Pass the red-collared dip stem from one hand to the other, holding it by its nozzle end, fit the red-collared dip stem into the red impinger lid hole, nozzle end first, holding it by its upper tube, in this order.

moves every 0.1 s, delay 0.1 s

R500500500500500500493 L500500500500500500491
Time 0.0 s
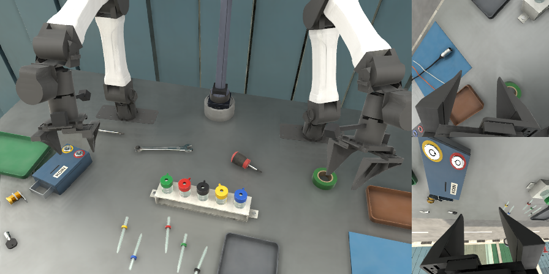C545 R422650387503593463600499506075 L575651365481589458463533587075

R505502494500499500500 L498499500500503499500
R514504484499497500494 L494497499500507497485
R526508471499495499500 L489495499499511494500
R538511461499492499493 L484491497497516492491
R546513455499491498500 L481490497496519491500
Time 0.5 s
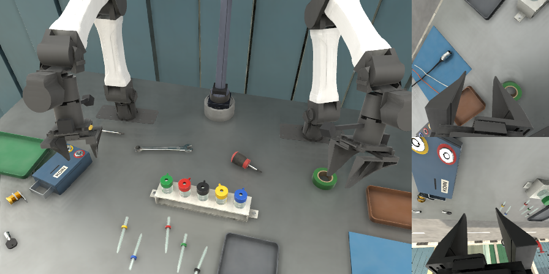C545 R427652382506593463599498510055 L573651365481589459472535589050

R549514454498490497493 L480492497495520491491
R551514453499490496500 L480493496495520490500
R551514453499489497493 L480493494493520490492
R552513453500489497500 L480491492492520490500
R552513456501489497494 L479490492492520491500
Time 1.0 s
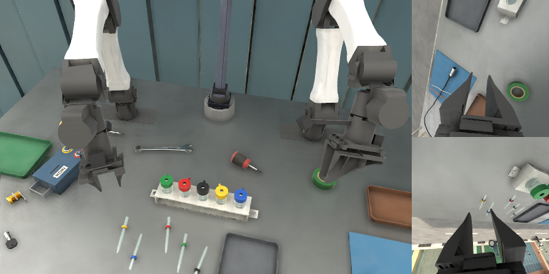C545 R447658364515592465597494525041 L565648364480589458503543590032

R552513456502489497500 L479490492493520491500
R553513457502489497493 L479490493493520491500
R552517458502489497500 L479490494493520490500
R550522461502489497500 L478490494492520491500
R543525466502490498500 L480492496494518492500
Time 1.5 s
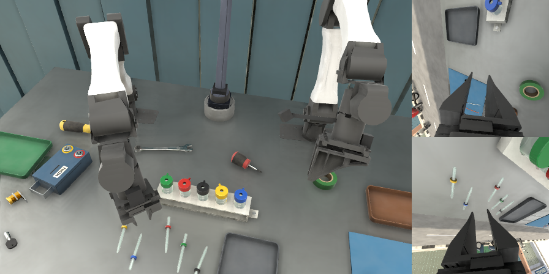C545 R468663345523592468591490540028 L556645363479588457534548581032

R534523474502492499500 L485495498496515493500
R523517484502494499500 L490497499498510495500
R513511492
hold
hold
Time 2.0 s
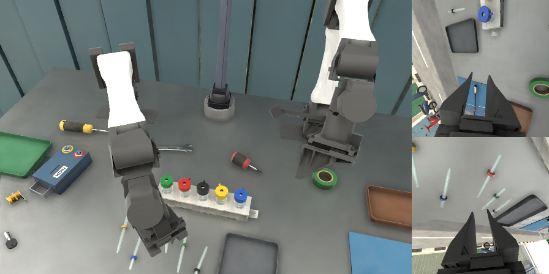C545 R478669336527592472588489547028 L551644363478587456549548572032

hold
R503504500502504500500
R502505501503509501500
R501509504506515501500
R501512508508519501500
R501514509509521501500
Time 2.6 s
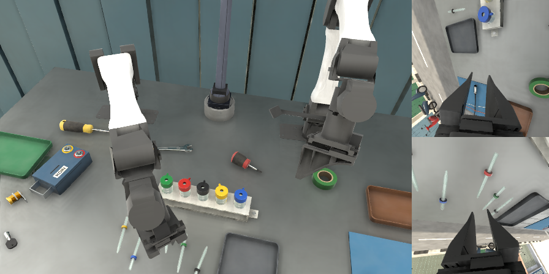C545 R478670336524593472591488539028 L551644363478587456549549572032

R501514509509522501500
R501513509509523501500
R502513509509523501500
R502513509509522501500
R502514508509521501500
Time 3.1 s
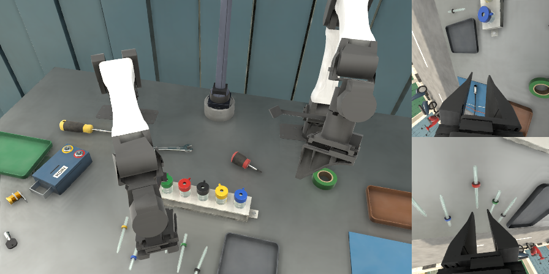C545 R478674339516596476599485506028 L551644363478587456549549572032

R501521508507516501500
R500527507505510501500
R500529506
R500526505
R499526505503501501472
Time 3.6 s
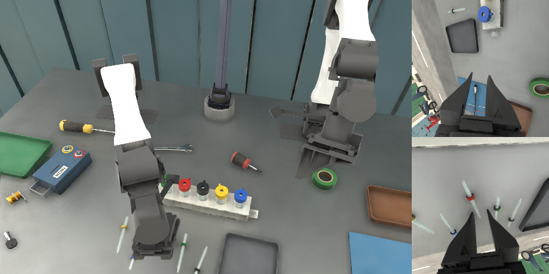C545 R479678341512597480598485485028 L551644363478587456549549572032

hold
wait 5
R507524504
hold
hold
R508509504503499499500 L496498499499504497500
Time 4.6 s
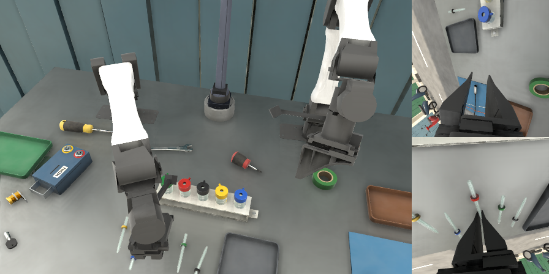C545 R477678341511597480598486483006 L551644363478587456549549572032

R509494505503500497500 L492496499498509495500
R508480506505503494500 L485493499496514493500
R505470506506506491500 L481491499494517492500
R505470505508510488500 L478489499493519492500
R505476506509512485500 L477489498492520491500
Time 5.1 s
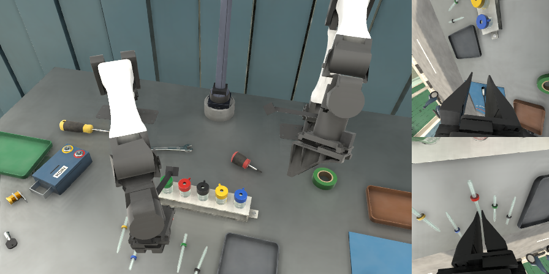C545 R478672344516598485596481479006 L546642363477586455564548560032

R505481505511513484500 L477489498492521491500
R506484505511513483500 L477489499492521491500
R508486506512513484500 L477489498492520491500
R508490509514513484500 L477489498492520491500
R508491510515513485500 L477489498492520491500
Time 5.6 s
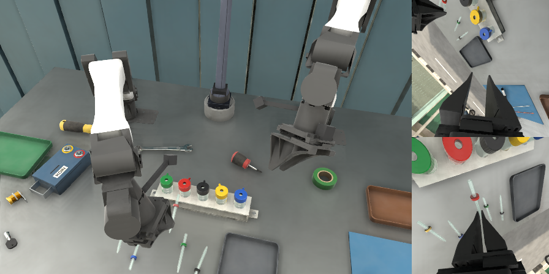C545 R481665347536593496584466458006 L537637362474584452583544533032

R508492509516513485500 L477489499492520491500
R507493509517513485500 L476488499491520490500
R507493508517513485500 L476489499491520490500
R507494507517513485500 L476489499491520491500
R508492505517513485500 L477490499491520491500
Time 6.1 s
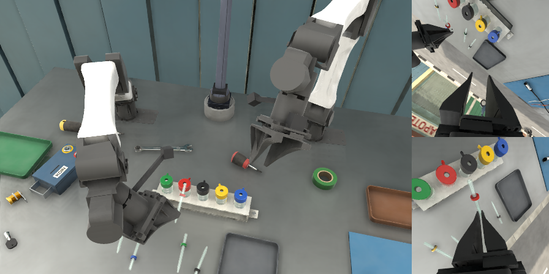C545 R485660350555583505567459437006 L527633362470581450594535502032

R509484502514512485500 L476489499491520491500
R510476499511512484500 L475489499491520490500
R509476499511512484500 L475489498491520490500
R508477500512511484500 L476489498490520491500
R508477501513511485500 L477490499490520491500
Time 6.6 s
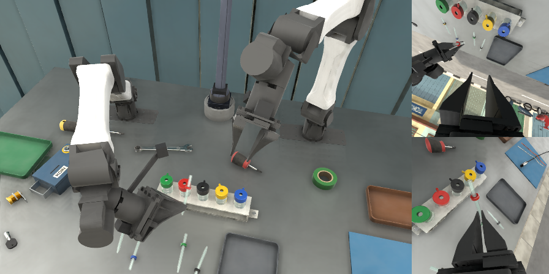C545 R489654350573568509546462420006 L517628361465578448593522470032

R508478501513510485500 L476491499490520491500
R507480501511509487500 L473490497489519492500
R504483500508507490500 L471490496488519493500
L470491496487519493500
R500491499502503496500 L470493495487519493500
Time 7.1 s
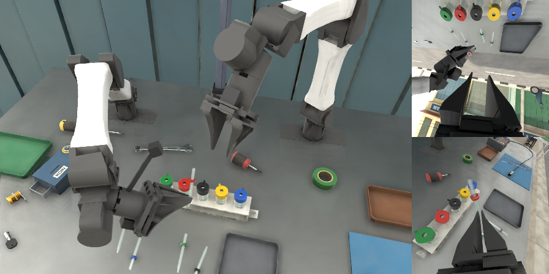C545 R492649351584553510530470409006 L507624361459575447582505443032

L471495495488519493500
R499493500 L472496494488519493500
L476496494489516494500
L480497495491512495500
hold
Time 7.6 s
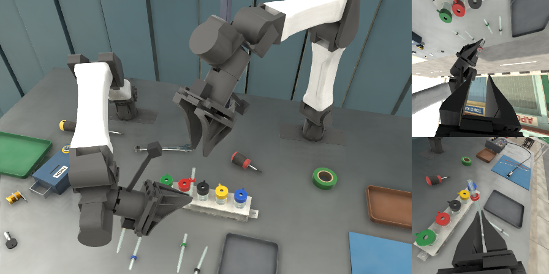C545 R492649351585551510528471408006 L497623360453571448564487425032

L491498497
hold
hold
hold
L497504501497498500500
L499512504495496500500
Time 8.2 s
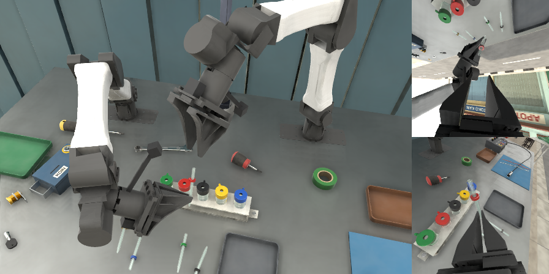C545 R492649351585551510528472408006 L496623360453571447562484423032

L499523506494494498500
L500529505494493497500
L499531497495495497500
L498531491497497498500
L497526490499499499500
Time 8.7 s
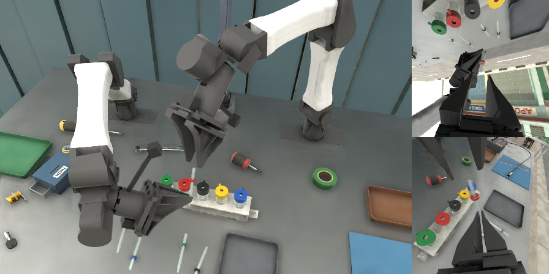C545 R492649351585551510528472408006 L495634360460569439566476429032

L497521491
L500517493
hold
hold
hold
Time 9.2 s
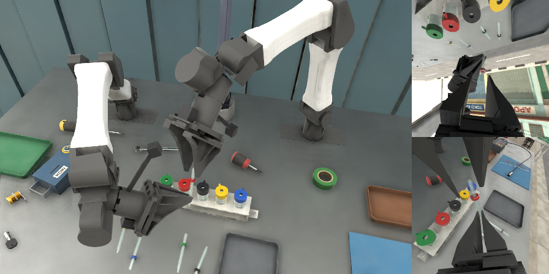C545 R492649351585551510528472408006 L494638358460568439567476429032

hold
L501508498501500498468
hold
hold
hold
hold
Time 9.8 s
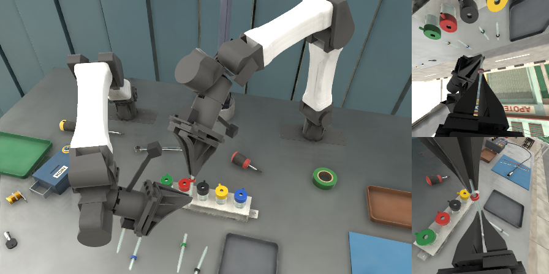C545 R492649351585551510528471409006 L495638357460568438567475430006

hold
R499491499499501498526
hold
hold
hold
R495492498
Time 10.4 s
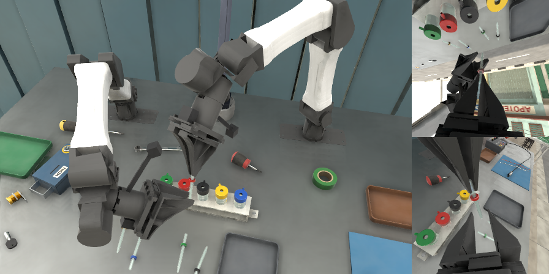C545 R492649351585551510528471409032 L495639357460568438567475430006

R487492496500500499500
R476490497499499500500 L497506502503501499500
R463487497495497503500 L494503508506502498500
R458490504491495507500 L492500512511502496500
R459492513487493510500 L489497516515502495500
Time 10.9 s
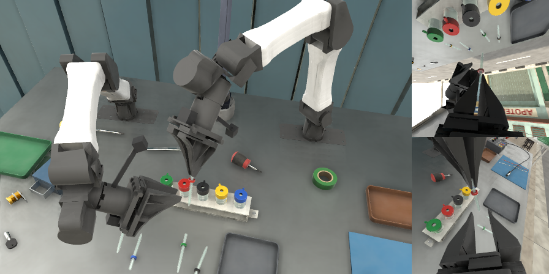C545 R483644351584553510530468410032 L494640359461571441565476428006

R464497518484492512500 L487497520517503494500
R465495518481490512500 L488500523519504493500
R466492517480490512500 L489503524520503492500
R466493517479490512500 L489506523521502492500
R466495517481490512500 L490508521519501493500
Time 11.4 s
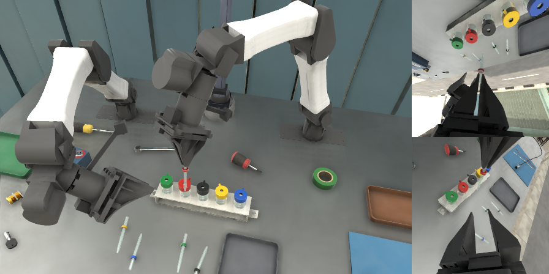C545 R469644356573568505547454424032 L490639367467587463561489421006

R466498517482490512500 L492507517515501494500
R466499516482491512500 L495506513510501496500
R466500517482491513500
R470498515483491512500 L497503505503500499500
R476498512486493510500
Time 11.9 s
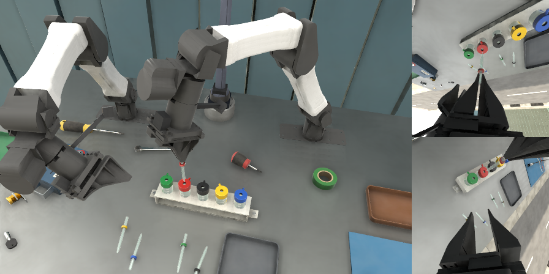C545 R455644363561579495565447445032 L489640372473594478559498420006

R484498509491495506500
hold
R494499503497499502500
hold
hold
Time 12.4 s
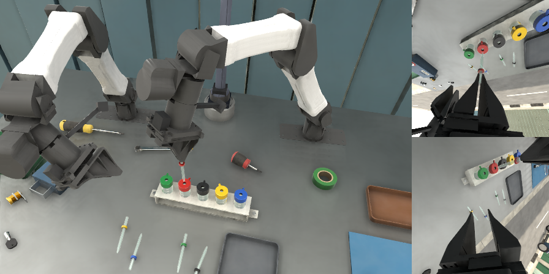C545 R450644366556582491571446454032 L488640372473594478560498420006

L501500500501499502500
L504499498501499504500
L504499499500499505500
L505498499500499504500
hold
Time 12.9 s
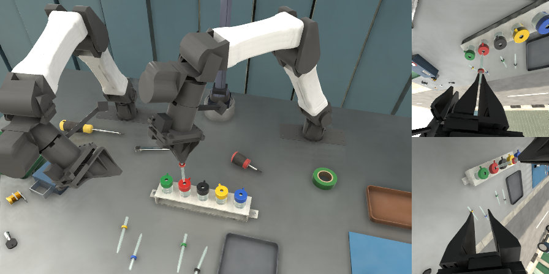C545 R450644366556582491571446454032 L489642372471593479560501420006

L502494497499499503500
hold
hold
L501495499
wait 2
L499499498500500501500
L498502498501500500500
L498502498500499501500
L498502498500499502500
L499505497
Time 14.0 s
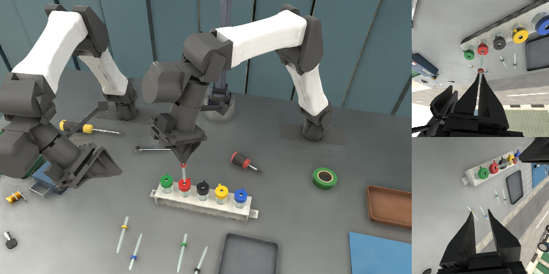C545 R450644366556582491571446454032 L489642371470593479560501420006

L500507499500500501500
L501505500
hold
hold
hold
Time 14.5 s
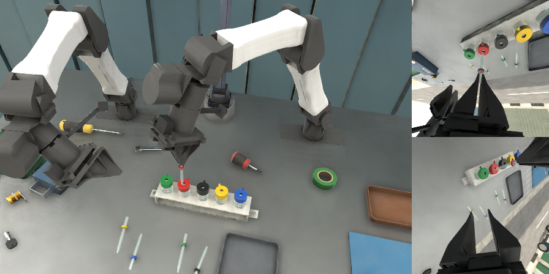C545 R450644366556582491571446454032 L488643371468592478560502420006

hold
L501497500500500500500
L501493499500500501500
L502494499
L501498499499500502500
L501501499
L501503499
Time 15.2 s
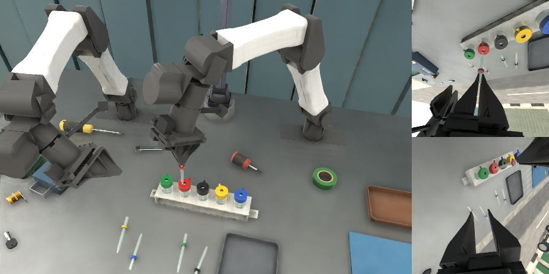C545 R450644366556582491571446454032 L488643371467592477560502420006

L503504499
hold
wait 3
L502500499
L502496498
L504493499500500501500
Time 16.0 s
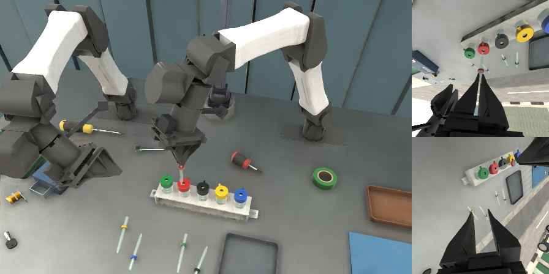C545 R450644366556582491571446454032 L488643371466591477560502420006

L505490499499500502500
L505491500
L504491500
hold
hold
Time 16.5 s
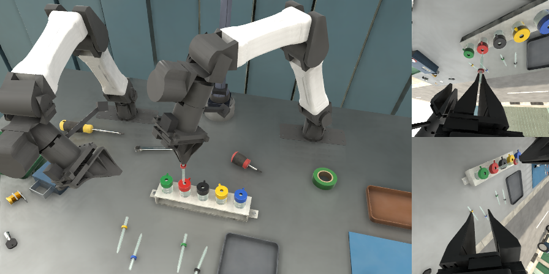C545 R450644366556582491571446454032 L490642371466591477561502420006

hold
L500496502500500499500
L498499504501501497500
L498499503501501496500
L496500502501500497500
L497503503501500497500
hold
